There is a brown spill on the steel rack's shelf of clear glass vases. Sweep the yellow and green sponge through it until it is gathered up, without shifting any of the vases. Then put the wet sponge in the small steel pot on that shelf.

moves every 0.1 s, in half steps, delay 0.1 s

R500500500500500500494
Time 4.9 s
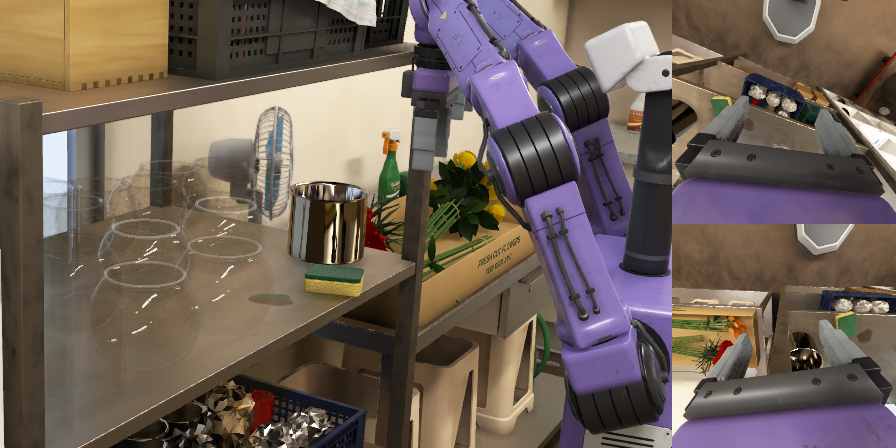C515 R561582744500600500473500404094e595563676 L539582637500600500473500404094e561564565

R504512491496500501500
R512534478488500499500
R519558459479500501500
R525578445469502500500
R528592431463500501500
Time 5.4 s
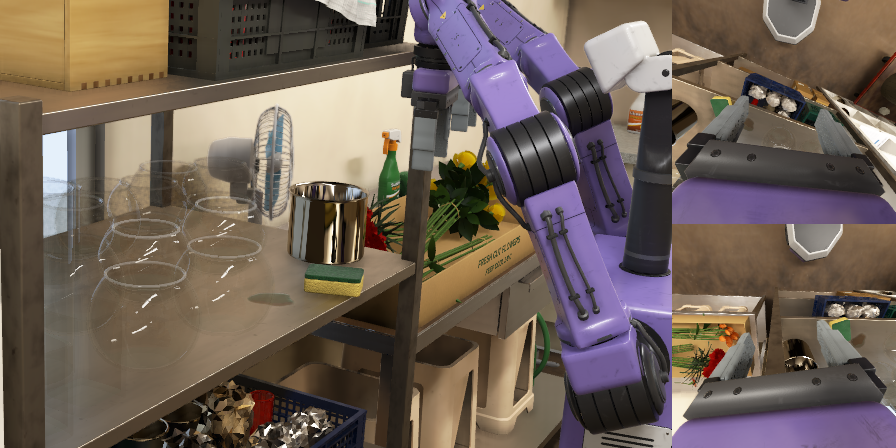C515 R563589739500600492473492404088e596563673 L539582637500600500473500404094e561564565

R531602421456500501500
R531604413450498501500
R531604407446496500500
R528600400446492500500
R524596395447486498500
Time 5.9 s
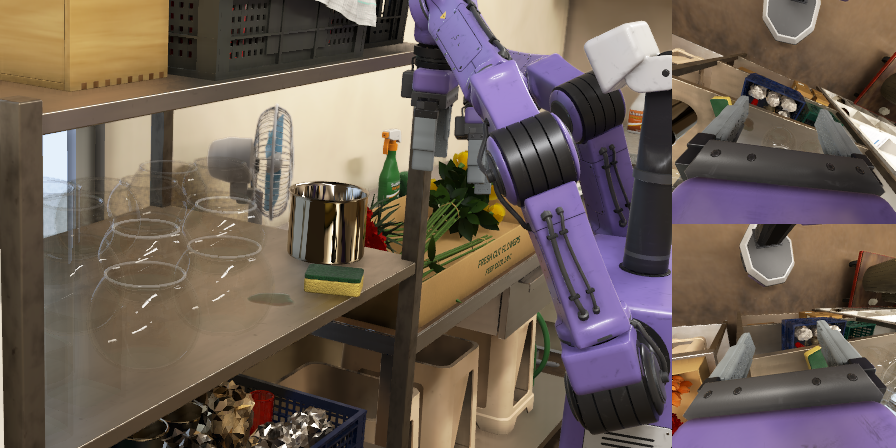C515 R570612720500590456474458413088e599563666 L539582637500600500473500404094e561564565

R519588387449478497500
R513580379452470496500e512494503
R504564375454454494500e516490519
R493548376454434494500e511490536
R487528385449418499500
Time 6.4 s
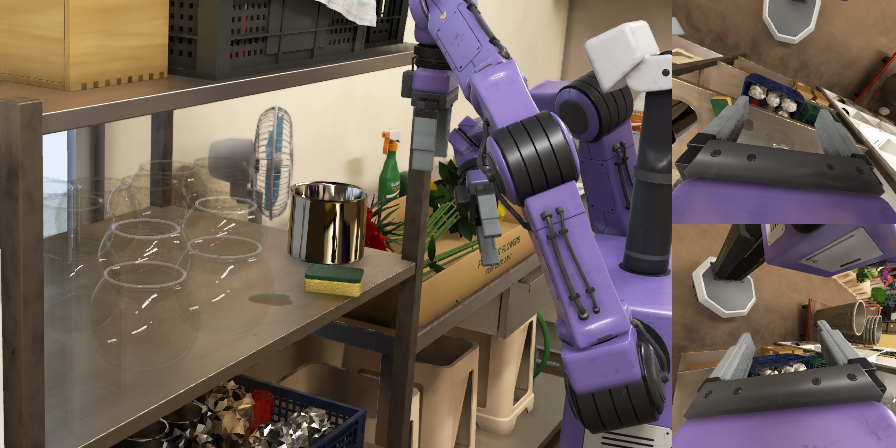C515 R574631694517567427491428432088e601562665 L539582637500600500473500404094e561564565

R483512400443410504500
R482498419441408511500
R481488437440408517500
R483484456441408526500
R481486470443410537500
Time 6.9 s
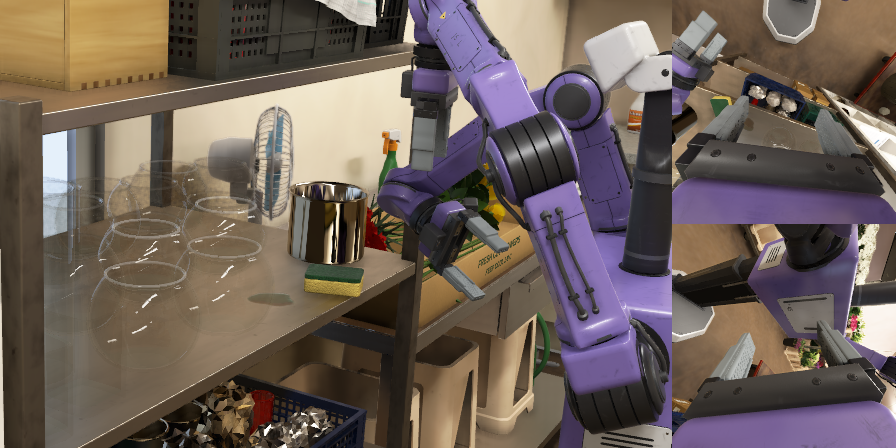C515 R570633673567537435530407477088e599562684 L539582637500600500473500404094e561564565

R479490486447412546500
R478494498451414551500
R475496510457414555500
R470496521461412556500e493516527
R463494532467410555500e501502504
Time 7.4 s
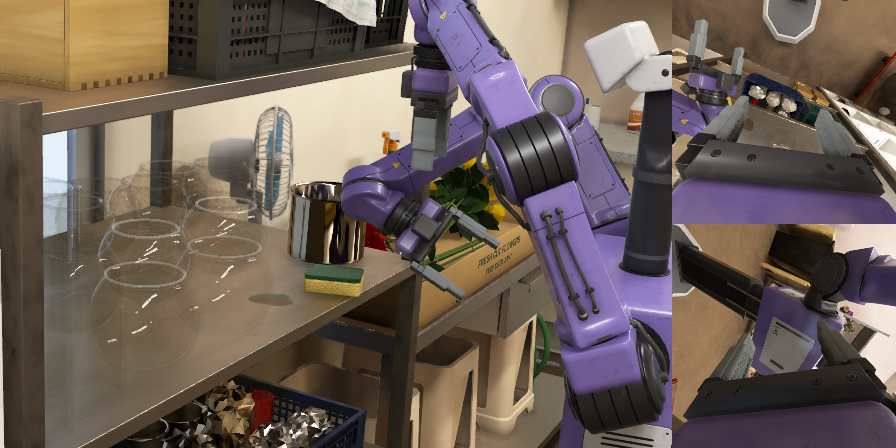C515 R565631672584548476554428544088e593570705 L539582637500600500473500404094e561564565

R456492542475408555500e512490493
R448492548483408558500e526484496
R441492553488410561500e540486513
R436496554490416568500e556496538
R432498553491426574500e567512569
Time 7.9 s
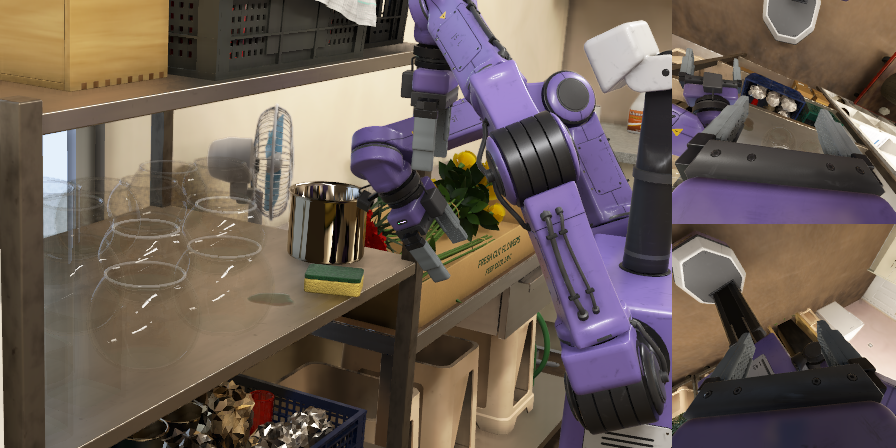C515 R554630682556581519530460587088e597569706 L539582637500600500473500404094e561563565

R432500548489438582500e567546608
R431500542487450588500e567578631
R432500538485462589500e568600634
R437498535483474589500e570616620
R444496531482484584500
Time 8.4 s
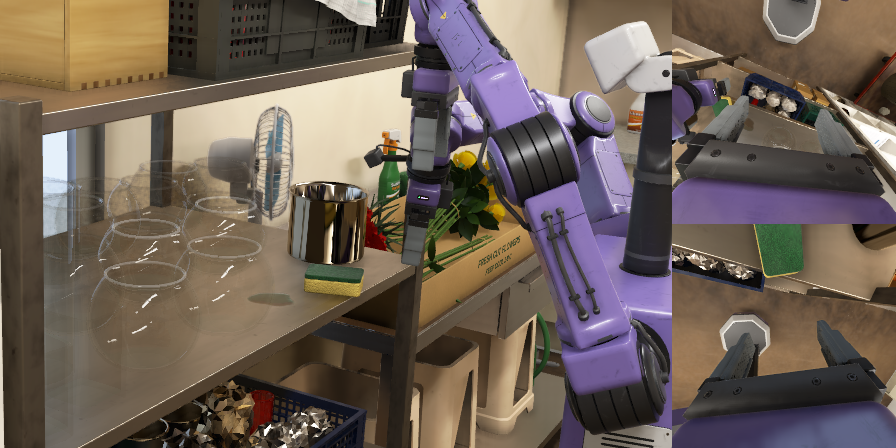C515 R538629692484597521508480598088e611580729 L539582637500600500473500404094e561564565

R454494527482494578500
R463494523484500568500
R472494520485504556500
R484496514490504539500
R492498508495502519500
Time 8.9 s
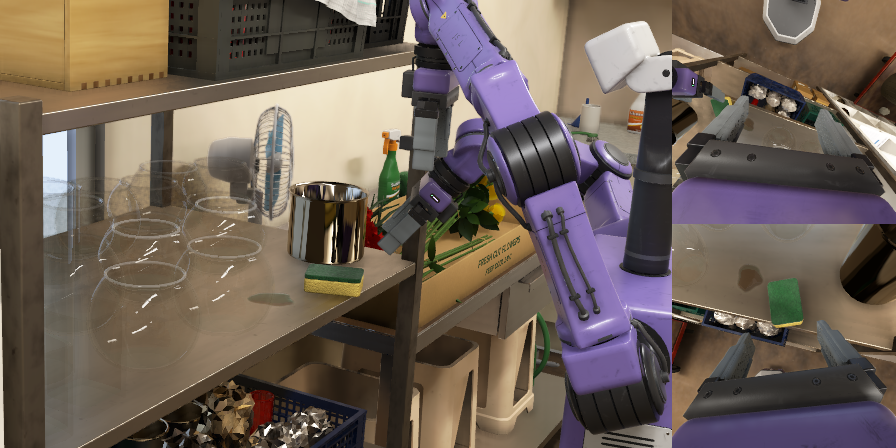C515 R529628698435575508511499599088e626604745 L539582637500600500473500404094e561564565

R498500501
hold
hold
hold
R496504501
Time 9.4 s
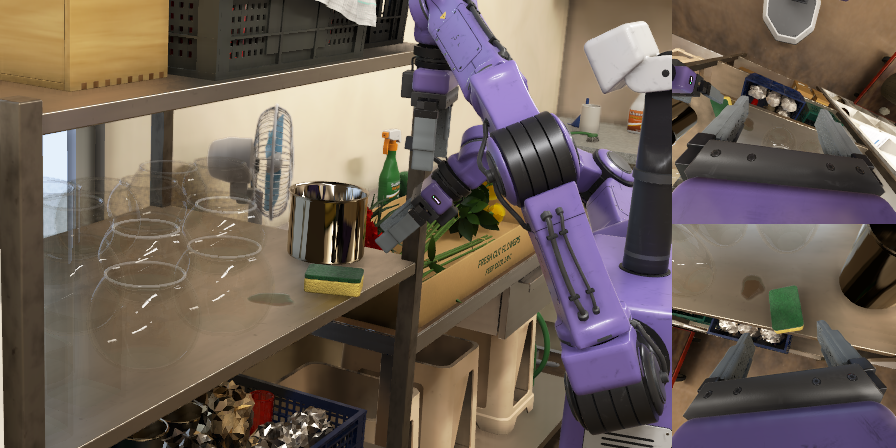C515 R528628698431572508512500599088e629608747 L539582637500600500473500404094e561564565

R487512503499500502500
R469526506
R452540508501500504500
R438552508502500507500
R433560509
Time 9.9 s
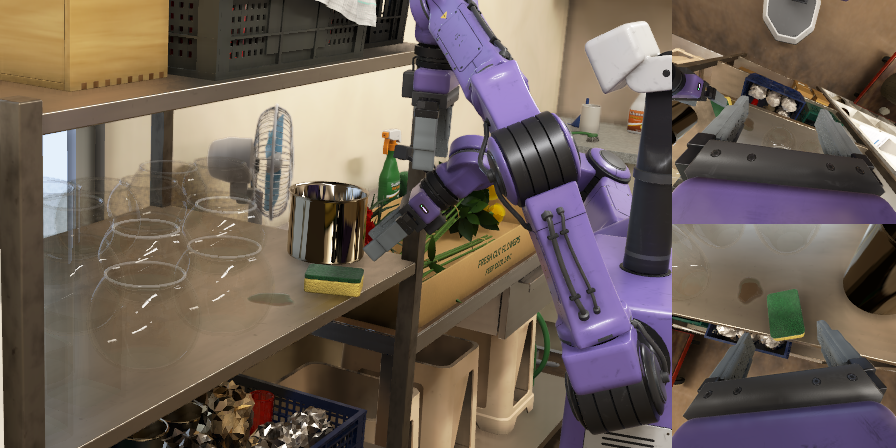C515 R522633700430571508512500599088e626607747 L539582637500600500473500404094e561564565

R438560508500500506500
R446554509
R457548505
R468540504
R479528503
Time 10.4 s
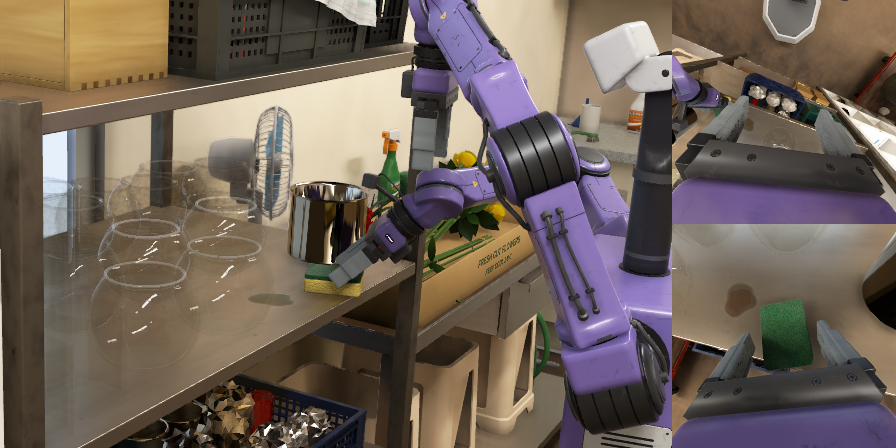C515 R509646701428569508512500599088e618606746 L539582637500600500473500404094e561564565

R489516501
R496506501
hold
hold
hold
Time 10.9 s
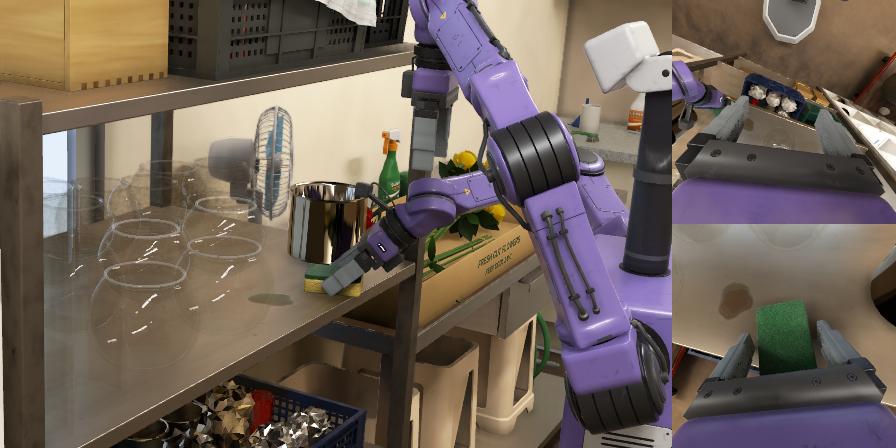C515 R507649702428568508512500599088e615607746 L539582637500600500473500404094e561564565

R499500498500500500460
hold
hold
R502500501
R498502499
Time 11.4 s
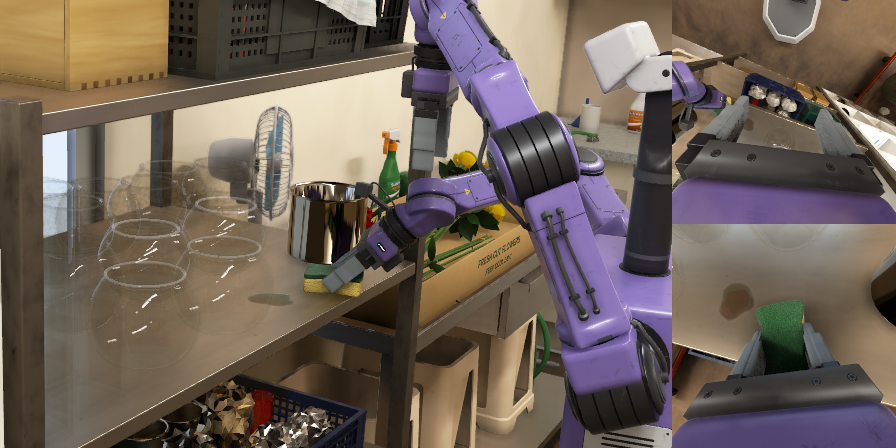C515 R507649701427568508512500599051e615606746 L539582637500600500473500404094e561564565

R492502500500502500500
R478502498500506500500
R460504496500510500500
R440506493500514500500
R428506489500516500500
